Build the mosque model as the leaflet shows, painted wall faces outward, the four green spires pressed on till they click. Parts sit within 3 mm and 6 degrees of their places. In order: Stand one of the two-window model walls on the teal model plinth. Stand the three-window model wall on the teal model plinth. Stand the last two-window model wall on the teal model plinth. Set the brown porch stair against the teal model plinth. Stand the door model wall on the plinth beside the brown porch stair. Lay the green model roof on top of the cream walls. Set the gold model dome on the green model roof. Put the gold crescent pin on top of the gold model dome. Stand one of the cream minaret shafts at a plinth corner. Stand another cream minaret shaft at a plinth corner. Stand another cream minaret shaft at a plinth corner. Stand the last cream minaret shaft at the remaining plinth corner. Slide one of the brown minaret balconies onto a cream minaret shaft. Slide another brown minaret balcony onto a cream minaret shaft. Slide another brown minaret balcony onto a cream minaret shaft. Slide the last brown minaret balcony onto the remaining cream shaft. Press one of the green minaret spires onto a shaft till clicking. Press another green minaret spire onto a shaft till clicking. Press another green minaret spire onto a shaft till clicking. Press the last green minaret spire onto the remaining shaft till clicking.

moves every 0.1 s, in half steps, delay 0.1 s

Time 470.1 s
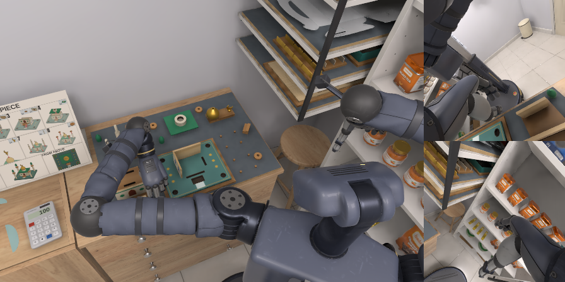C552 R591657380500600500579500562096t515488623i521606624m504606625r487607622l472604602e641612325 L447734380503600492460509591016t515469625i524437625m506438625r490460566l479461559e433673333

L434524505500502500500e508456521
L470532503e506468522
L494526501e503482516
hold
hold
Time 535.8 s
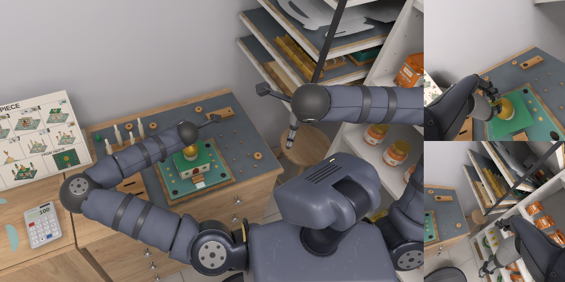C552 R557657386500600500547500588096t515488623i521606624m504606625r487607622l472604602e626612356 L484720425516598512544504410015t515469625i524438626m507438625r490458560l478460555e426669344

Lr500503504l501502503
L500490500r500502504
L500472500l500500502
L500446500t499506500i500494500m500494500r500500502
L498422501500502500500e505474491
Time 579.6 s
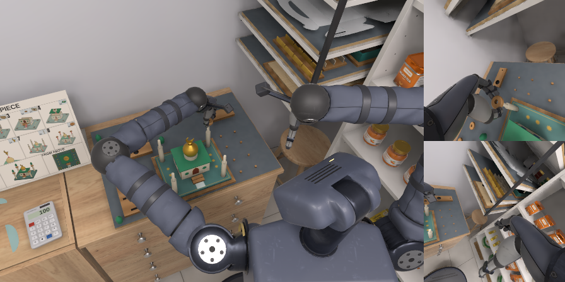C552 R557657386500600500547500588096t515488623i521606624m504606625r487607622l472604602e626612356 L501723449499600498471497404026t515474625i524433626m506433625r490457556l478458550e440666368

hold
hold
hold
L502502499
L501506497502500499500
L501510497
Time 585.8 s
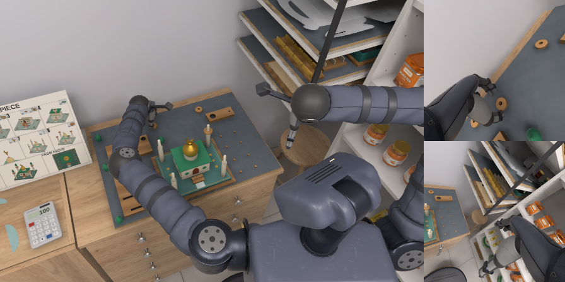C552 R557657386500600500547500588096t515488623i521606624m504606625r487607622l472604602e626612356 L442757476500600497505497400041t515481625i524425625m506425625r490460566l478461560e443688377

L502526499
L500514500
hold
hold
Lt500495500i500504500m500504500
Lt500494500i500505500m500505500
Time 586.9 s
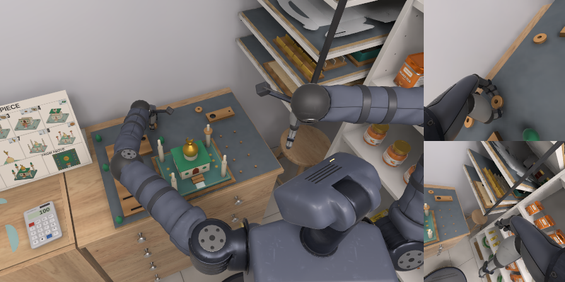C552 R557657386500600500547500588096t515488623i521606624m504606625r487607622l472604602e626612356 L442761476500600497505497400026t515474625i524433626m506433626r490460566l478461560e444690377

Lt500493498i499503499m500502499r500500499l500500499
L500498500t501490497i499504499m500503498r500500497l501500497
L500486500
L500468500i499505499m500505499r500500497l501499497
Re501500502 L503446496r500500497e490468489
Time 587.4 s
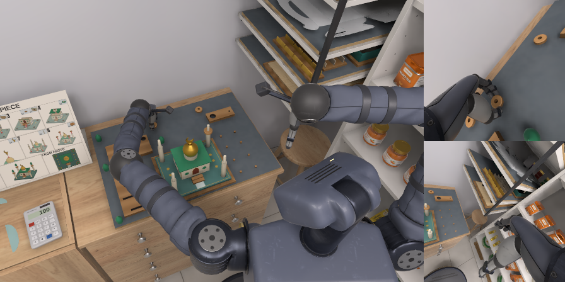C552 R557657386500600500547500588096t515488623i521606624m504606625r487607622l472604602e626612356 L442758477500600497505497400025t515473624i524432626m506433625r490460563l479461556e443688376

L504428489500502500500l500500498e485458483
L507414477500508500500r500500497l500500498e475458472
L513410463500514500500e468456456
L519414447500518500500m500504498r500499497l500499498
L522424434499524498500
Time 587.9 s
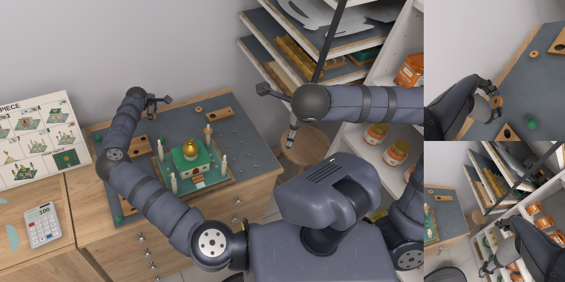C552 R557657386500600500547500588096t515488623i521606624m504606625r487607622l472604602e626612356 L446734467500600498494498400025t515473624i523432626m506433625r490459558l479459553e436677367

L526438425497528499500
L531448416497532499500r499499499l500499498
L533458411499534498500
L533466407499534498500
L534476404498536501500i500505499r500499499
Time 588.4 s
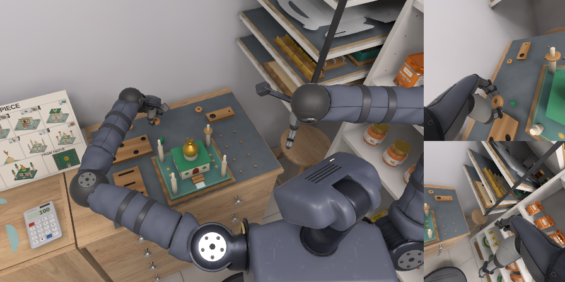C552 R557657386500600500547500588096t515488623i521606624m504606625r487607622l472604602e626612356 L454722443499600499465498406025t515473624i523432626m506433625r490458557l478458551e426677347

L536482403498536501500
L536486403499536498500
L536488403497538499500
L535488401497538499500
L536488403499536498500
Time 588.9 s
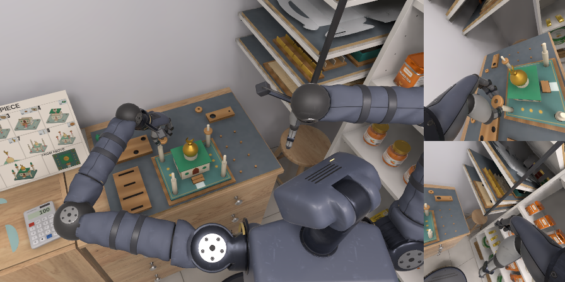C552 R557657386500600500547500588096t515488623i521606624m504606625r487607622l472604602e626612356 L464718417498600499435498424025t515473624i524433626m506433625r490458556l478458551e421683330

L536490403499536498500
L534494404497536499500
L529506417497532499500
L523518433497526499500
L515528462e501518475
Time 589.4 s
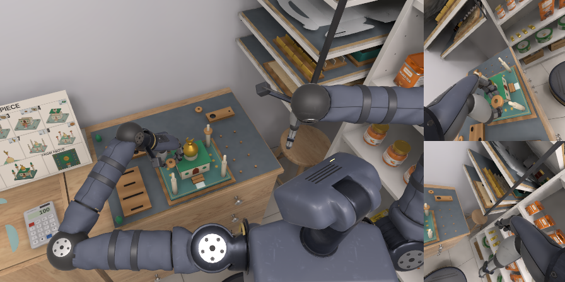C552 R557657386500600500547500588096t515488623i521606624m504606625r487607622l472604602e626612356 L471719396497600499417498444025t515473624i524433626m506433625r490458556l478458551e420688316

L506530488e501512488
L500520500499502498500e503504496
hold
hold
hold
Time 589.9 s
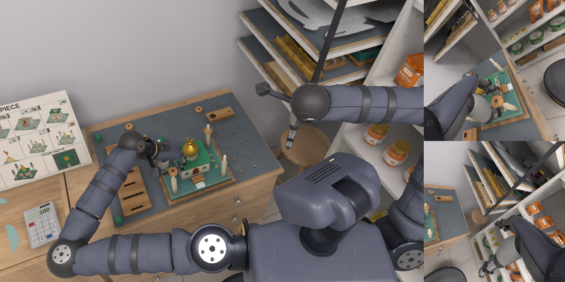C552 R557657386500600500547500588096t515488623i521606624m504606625r487607622l472604602e626612356 L472723395498600499416498445025t515473624i524433626m506433625r490458556l478458551e420690314

hold
L498504501
L498508501
L498510501
L500512500
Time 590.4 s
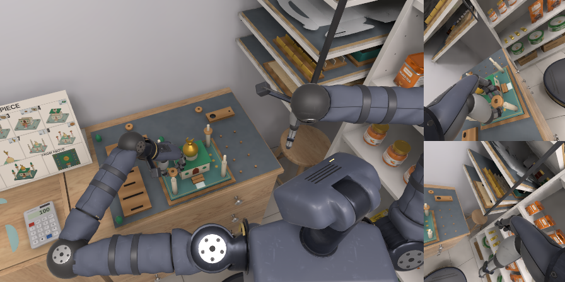C552 R557657386500600500547500588096t515488623i521606624m504606625r487607622l472604602e626612356 L471724395498600499416498445025t515473624i524433626m506433625r490458556l478458551e420690314

L500512500
L500512500
L500510500
L500510500
L500512500
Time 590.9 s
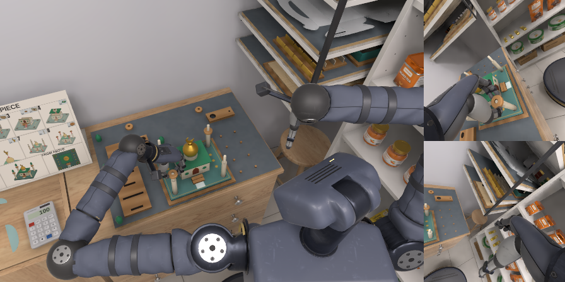C552 R557657386500600500547500588096t515488623i521606624m504606625r487607622l472604602e626612356 L471728395498600499416498445025t515473624i524433626m506433625r490458556l478458551e420690313

L502512499
L501512497
L499510498
L500510500
L501512502
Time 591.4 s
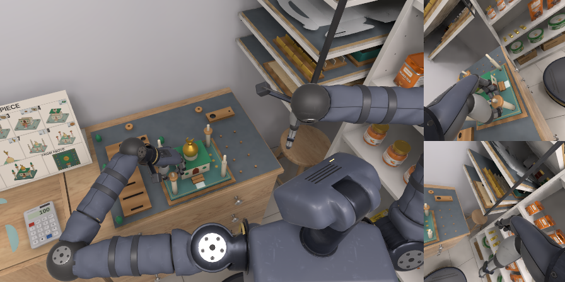C552 R557657386500600500547500588096t515488623i521606624m504606625r487607622l472604602e626612356 L471731395498600499416498445025t515473624i524433626m506433625r490458556l478458551e421690312

L500512500
L500510500
L500510500
L502512499
L502510499
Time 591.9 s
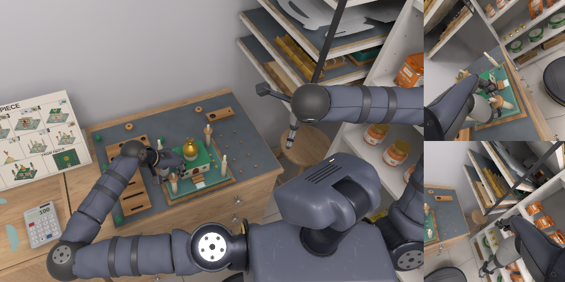C552 R557657386500600500547500588096t515488623i521606624m504606625r487607622l472604602e626612356 L471734395498600499416498445025t515473624i524433626m506433625r490458556l478458551e421690312

L500506500
hold
hold
Lt500494499i499504499m500502499
Lt500498500i500501500m500501500
Lt500501500i500499500m500499500
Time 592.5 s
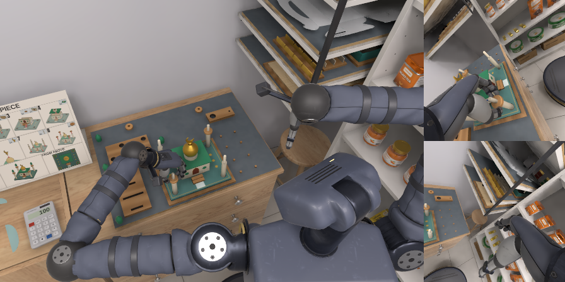C552 R557657386500600500547500588096t515488623i521606624m504606625r487607622l472604602e626612356 L471735395498600499416498445026t515474624i524433625m506433625r490458556l478458551e421690312

Lt500502500i500497500m500498500
Lt500503500i500496500m500496500
Lt500504500i500495500m500495500
Lt500505500i500495500m500495500r500502503l500501501
Lt500504500r500502506l501502505
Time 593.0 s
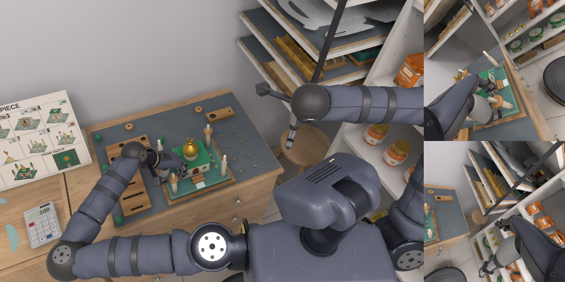C552 R557657386500600500547500588096t515488623i521606624m504606625r487607622l472604602e626612356 L471735395498600499416498445038t515479624i524426626m506427625r490459558l478459552e421690312

Li500499500m500498500r500501505l500502504
Lr500500503l501502504
L500494500r500500502l500501504
L500478500r500500502
L499460503500498500500t500501500m500499500r500500502l500499503
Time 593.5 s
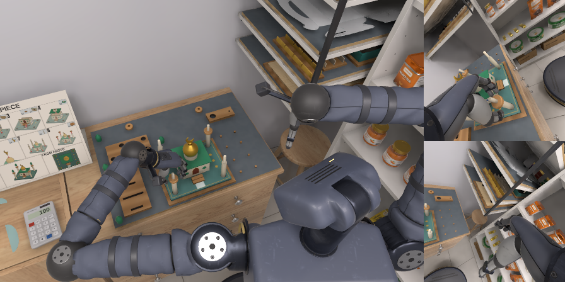C552 R557657386500600500547500588096t515488623i521606624m504606625r487607622l472604602e626612356 L471733395498600499416498445040t515481624i524425626m506425625r490460563l478461558e421690312

L488438512500492500500r500500502
L474430524500484500500r500500502l501500501
L458448538500474500500r500500502
L446474548500468500500
L441498553498464501500
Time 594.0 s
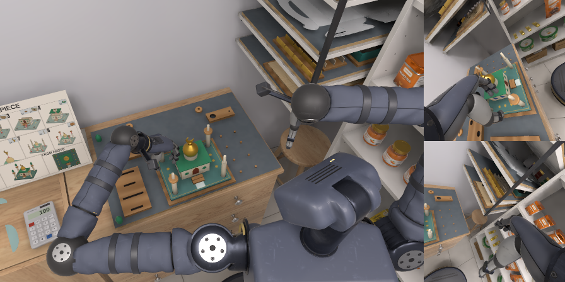C552 R557657386500600500547500588096t515488623i521606624m504606625r487607622l472604602e626612356 L463719403499600499428498431042t515481624i524425626m506424625r490460566l479461560e420688316

L439514554498462501500
L441522553501464502500
L442526554501464502500
L444530555501464502500
L445530557501464502500
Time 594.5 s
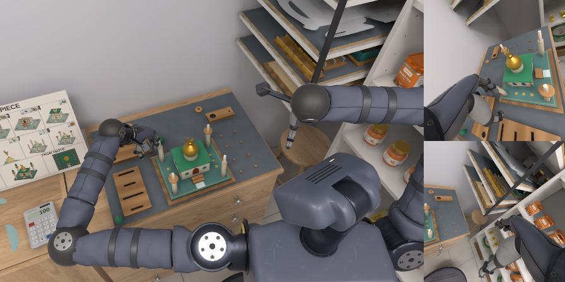C552 R557657386500600500547500588096t515488623i521606624m504606625r487607622l472604602e626612356 L446725418499600497455497411042t515481624i524425626m506424625r490460566l479461560e420687321

L448532558501464502500
Re500498500 L452532561501462502500e503484539
L455530564501462502500
L459526566503464501500
L463532566501464502500
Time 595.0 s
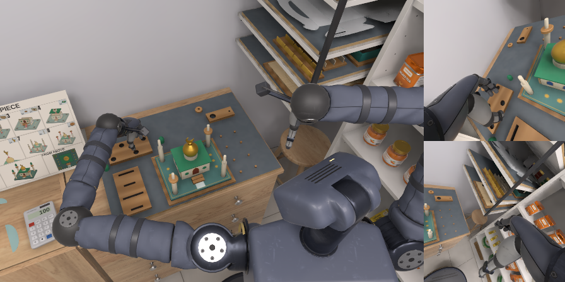C552 R557657386500600500547500588096t515488623i521606624m504606625r487607622l472604602e626612356 L433733434500600497488497401042t515481624i524425626m506424625r490460566l479461560e421683333

L465530570501464502500
L467530571501464502500
L470532572501464502500e526486576
L472530576501462502500
L473528577501462502500
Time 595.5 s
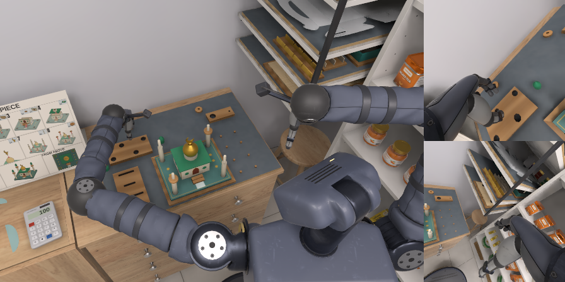C552 R557657386500600500547500588096t515488623i521606624m504606625r487607622l472604602e626612356 L424741454501600497523497403042t515481624i524425626m506424625r490460566l479461560e427680352

L475532576501464502500
L475532576501464502500
L475534572501466502500
L480534560501470502500
L489534536502482504500
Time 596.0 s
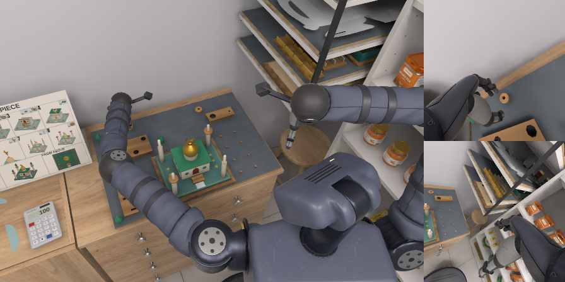C552 R557657386500600500547500588096t515488623i521606624m504606625r487607622l472604602e626612356 L417750473503600497552496415042t515481624i524425626m506424625r490460566l479461560e442685376

L498532514
L499520503
hold
L500500500
L502500499500500500500
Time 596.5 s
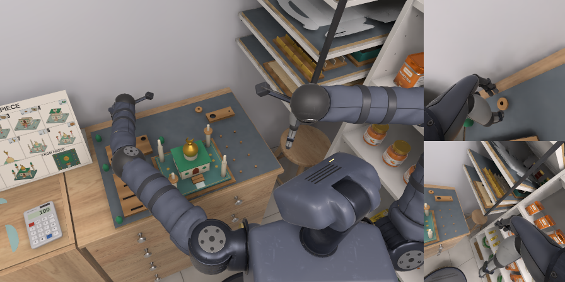C552 R557657386500600500547500588096t515488623i521606624m504606625r487607622l472604602e626612356 L417754475501600498554497416042t515481624i524425626m506424625r490460566l479461560e445688378

L500504500
L500516500
L503528501
L502532499
L502526499502500499500
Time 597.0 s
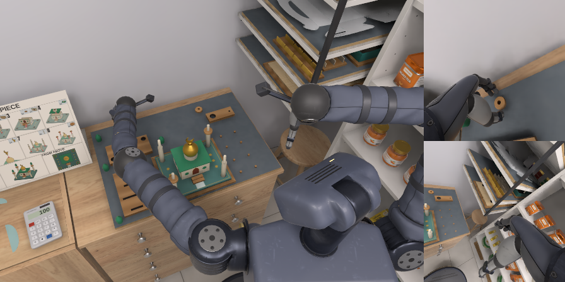C552 R557657386500600500547500588096t515488623i521606624m504606625r487607622l472604602e626612356 L417759475501600497555497416042t515481624i524425626m506424625r490460566l479461560e446691379

L502514499
hold
L500500500t500499500i500502500
Lt500495500i500506500m500505500
hold
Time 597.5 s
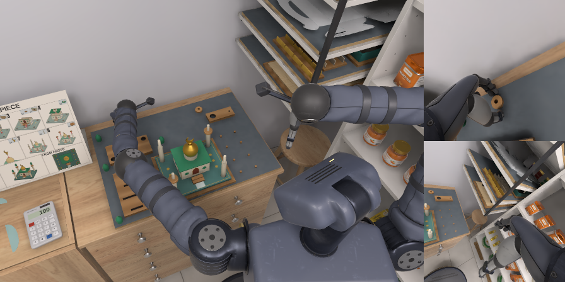C552 R557657386500600500547500588096t515488623i521606624m504606625r487607622l472604602e626612356 L417761475502600498555498416038t515480624i524428626m506426625r490460566l479461560e446692379

Lt500495500i500506500m500505500
Lt500496500i500506500m500505500
Lt500496500i500506500m500505500
Lt500496500i499506500m500505500
Lt500499500i499502500m501500500
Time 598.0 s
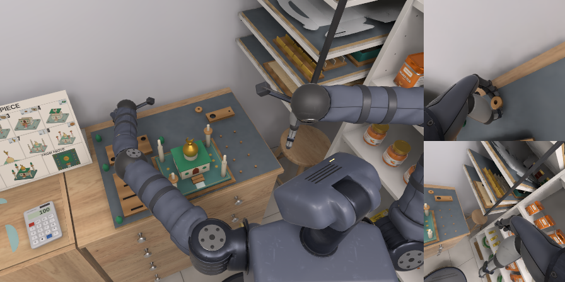C552 R557657386500600500547500588096t515488623i521606624m504606625r487607622l472604602e626612356 L417761475502600498555498416026t515475625i524436626m506433625r490460566l479461560e446692379

Lt501494499i499503499m500501499r500500499l500500499
Lt501490497i499504498m500503498r500500497l500500497
Ll501500497
L500490500t500492498i500505499m500504499r500500497e501486502
L500474500r500500497l501499497
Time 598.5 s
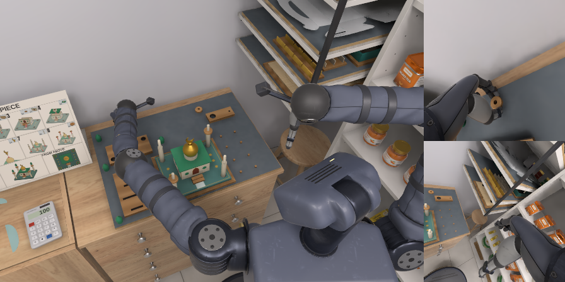C552 R557657386500600500547500588096t515488623i521606624m504606625r487607622l472604602e626612356 L417760475502600498554498416024t515474624i524436626m506433625r490460563l479461557e446691379

L505452491500506500500
L509436473500516500500t501492499r500500497l500500498
L512434456500526500500m500505499r500500497l500500498
L516442446499534498500t501491499i499505499
L518454440499538498500t501491498r500499498l500499498
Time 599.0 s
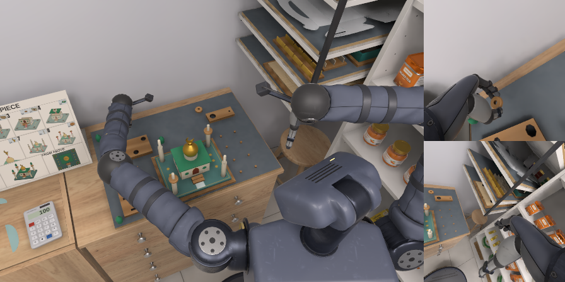C552 R557657386500600500547500588096t515488623i521606624m504606625r487607622l472604602e626612356 L420746467501600498539498408024t515474625i524437626m506433625r490460559l479460553e435682367

L521462441500540500500
L523468442499540498500
L524470444499538498500r499499499l500499499
L528470447499538498500
L532470451499540498500
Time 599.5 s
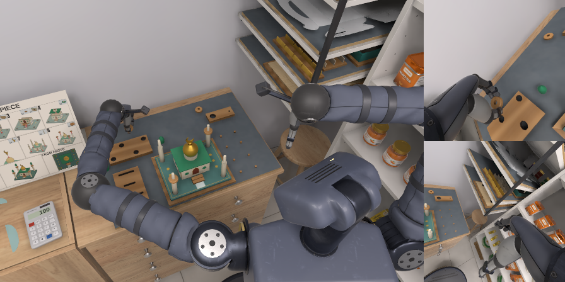C552 R557657386500600500547500588096t515488623i521606624m504606625r487607622l472604602e626612356 L427736450500600498500498400024t515474624i524437626m506433625r490458557l478459551e426681349

L536470454499540498500r500499499
L539470457498540501500
L542470462500540500500
L545470465499538498500e496492482
L551470467497538499500
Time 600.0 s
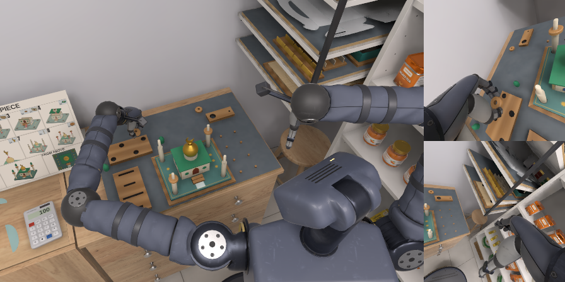C552 R557657386500600500547500588096t515488623i521606624m504606625r487607622l472604602e626612356 L437729440499600498467498405024t515474624i524437626m506433625r490458556l478459551e423681340

L554470470499540498500
L555472471499540498500
L553472472500538500500
L552474475500536500500
L551480476499534498500
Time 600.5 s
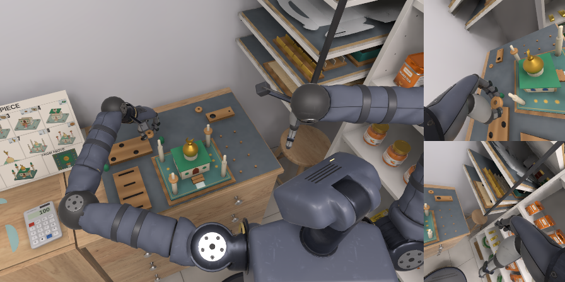C552 R557657386500600500547500588096t515488623i521606624m504606625r487607622l472604602e626612356 L453720432498600499434498425024t515474624i524437626m506433625r490458556l478459551e423680339

L539496484499526498500
L518518491
L504522498
hold
L500502500500502500500t502490498r500499500
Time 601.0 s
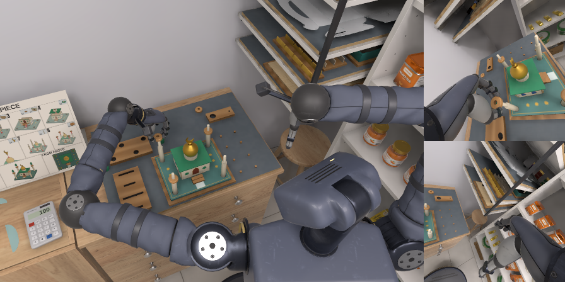C552 R557657386500600500547500588096t515488623i521606624m504606625r487607622l472604602e626612356 L456723430499600499427498431024t515474624i524437626m506433625r490458556l478459551e423681340

L502500499
hold
L501502497
L502504495
L505506496502498499500
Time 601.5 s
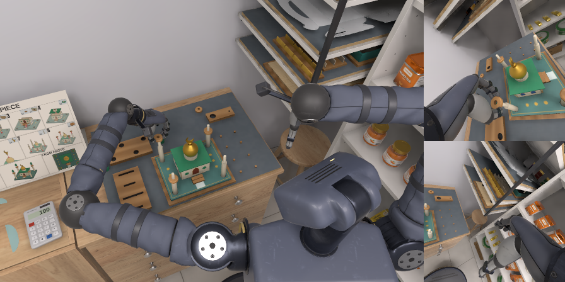C552 R557657386500600500547500588096t515488623i521606624m504606625r487607622l472604602e626612356 L457723430498600499427498432024t515474625i524437626m506433625r490457556l478459551e423681339

L504508498
L502510499
L502512499
L500512500
L500512500
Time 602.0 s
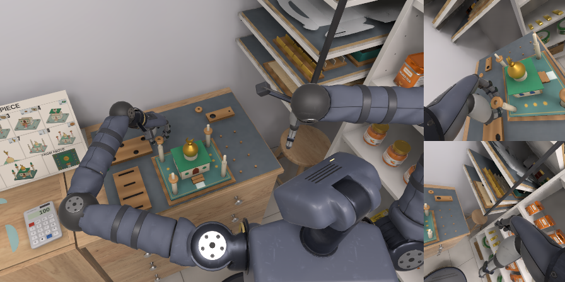C552 R557657386500600500547500588096t515488623i521606624m504606625r487607622l472604602e626612356 L457726430499600499427499431024t515474625i524437626m506433625r490457556l478459551e423682338

L500512500
L500510500
L500510500
L500510500
L502510499
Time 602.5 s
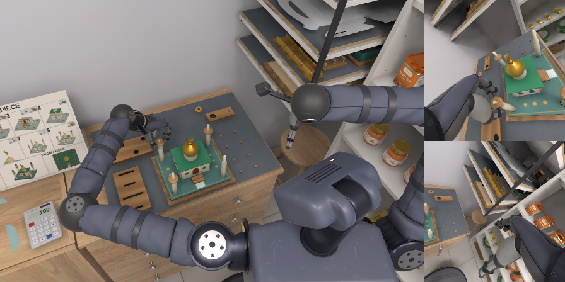C552 R557657386500600500547500588096t515488623i521606624m504606625r487607622l472604602e626612356 L457730430499600499427499431024t515474625i524437626m506433625r490457556l478459551e423682338

L502510499
L500512500
L500512500
L500510500
L500510500
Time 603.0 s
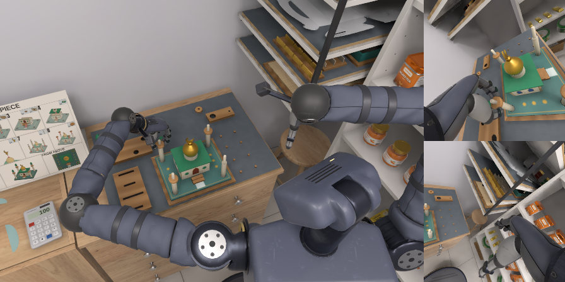C552 R557657386500600500547500588096t515488623i521606624m504606625r487607622l472604602e626612356 L457732430499600499427499431024t515474625i524437626m506433625r490457556l478459551e423683338

L500510500
L500510500
hold
L502502499
hold
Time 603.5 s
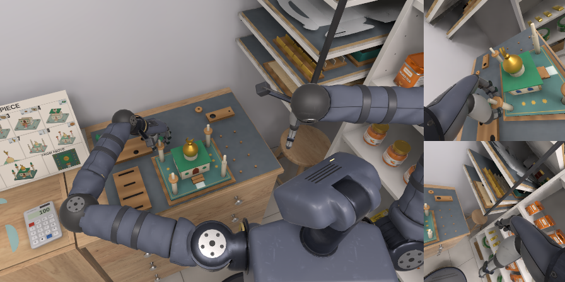C552 R557657386500600500547500588096t515488623i521606624m504606625r487607622l472604602e626612356 L457734430499600499427499431024t515474625i524437626m506434625r490457556l478459551e423683338

hold
Lt501493499i499504499
Lt500497500i500501500m500501500
Lt500501500i500499500m500499500
Lt500502500i500498500m500498500
Lt500503500i500497500m500497500
Lt500504500i500496500m500496500
L500500500t500506500i500489500m500493500r500500503l501502502
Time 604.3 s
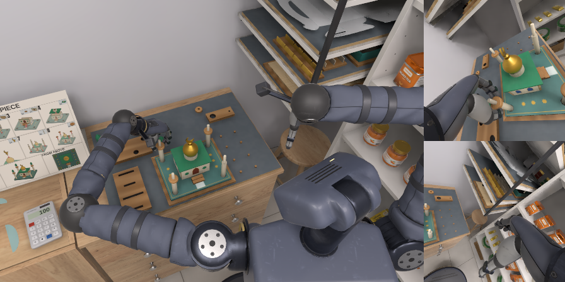C552 R557657386500600500547500588096t515488623i521606624m504606625r487607622l472604602e626612356 L457734430499600499427499431030t515477625i524434626m506431626r490457556l478459551e423683338

Lt500504499i499491499r500500504l500502505
Li499495499r500501504l500502505
Lr500501503l500500502
L500498500r500503504l501500502
L500484500m500501499r500502504
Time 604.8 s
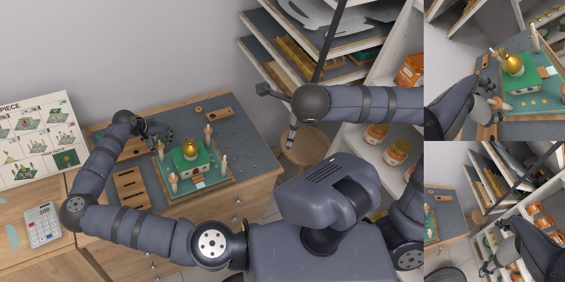C552 R557657386500600500547500588096t515488623i521606624m504606625r487607622l472604602e626612356 L457734430499600499427499431042t515482624i524425625m507424626r490458562l478461556e423683338

L501464502m500500499l501501502
L503442510500496500500r500500502l500500502e504478509
L504430522500492500500m500499500e507474519
L507440552500482500500
L511468579498472501500l500500501
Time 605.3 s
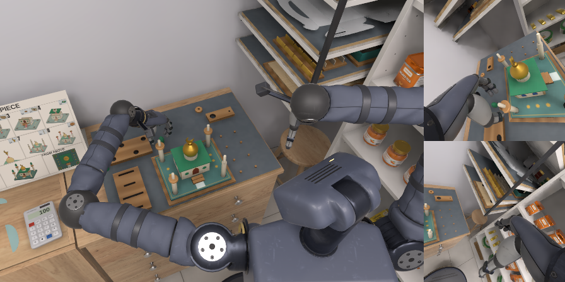C552 R557657386500600500547500588096t515488623i521606624m504606625r487607622l472604602e626612356 L458720435499600499433499426042t515482624i524425625m507424625r490460566l479461559e424679343

L514500595498466501500
L515524597501464502500
L518536593501464502500e537488569
L522538592501464502500e544490574
L528538591503464501500e550492572
